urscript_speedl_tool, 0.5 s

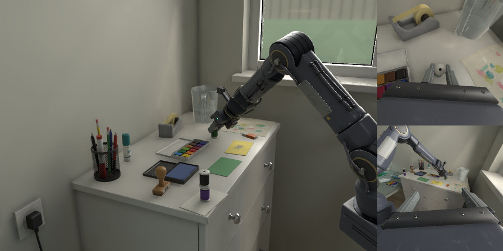R 662 283 1158, -97 16 16, 12 -20 97, 110. L 92 476 1329, -44 70 56, 78 0 62, 27. Camera 514, -1 33 94, 100 2 0

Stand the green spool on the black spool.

speedl(in_tool([0.000, 0.000, 0.000, 0.00, 0.00, 0.00]), a=5) # right
rq_move(0) # right
speedl(in_tool([0.031, -0.012, -0.046, 0.03, -0.01, -0.03]), a=5) # left
rq_move(255) # left
